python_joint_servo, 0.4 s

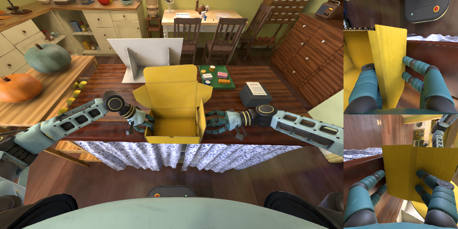R joints 60 80 -87 111 156 -49 -102, 395 -162 982, 5 93 -36, 3 36 93, 63, tips 18 -40 131, 19 40 131, -19 40 131, -19 -40 131. L joints 50 54 -63 114 86 -69 -43, 412 103 922, -3 -50 -87, 5 87 -50, 4, tips 18 10 127, 19 -11 128, -19 -10 129, -19 9 125. Torso joints 734. Base. Head -1 54. Camera 125 0 1425, 59 -1 -81, -1 -100 0
right.servo_j([1.054, 1.389, -1.524, 1.934, 2.722, -0.853, -1.776])
right.gripper.move(0.063)
right.move_thumb(0.018, -0.040, 0.131)
right.move_index(0.019, 0.040, 0.131)
right.move_middle(-0.019, 0.040, 0.131)
right.move_ring(-0.019, -0.040, 0.131)
left.servo_j([0.865, 0.940, -1.106, 1.983, 1.499, -1.212, -0.747])
left.gripper.move(0.004)
left.move_thumb(0.018, 0.010, 0.127)
left.move_index(0.019, -0.011, 0.128)
left.move_middle(-0.019, -0.010, 0.129)
left.move_ring(-0.019, 0.009, 0.125)
torso.move(0.734)
base.move(0.000, 0.000, 0.000)
head.move(-0.009, 0.936)

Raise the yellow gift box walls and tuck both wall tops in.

right.servo_j([1.054, 1.386, -1.523, 1.939, 2.721, -0.843, -1.773])
right.gripper.move(0.064)
right.move_middle(-0.019, 0.041, 0.131)
left.servo_j([0.860, 0.933, -1.109, 1.972, 1.501, -1.208, -0.759])
left.gripper.move(0.000)
left.move_thumb(0.018, -0.007, 0.117)
left.move_index(0.019, 0.021, 0.106)
left.move_middle(-0.019, 0.026, 0.103)
left.move_ring(-0.019, -0.019, 0.108)
head.move(-0.007, 0.936)
